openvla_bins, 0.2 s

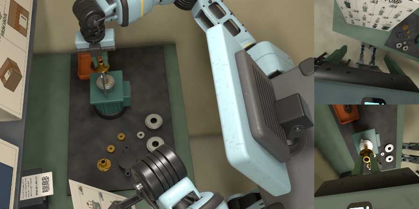R -173 -132 1365, 5 55 84, 100 -8 -1, 19. L 11 224 901, 4 54 84, -22 -82 54, 110. Base. Camera 1337, -4 -54 -84

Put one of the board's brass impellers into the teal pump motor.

127 128 130 128 128 128 23 128 128 128 128 128 128 255 128 128 128
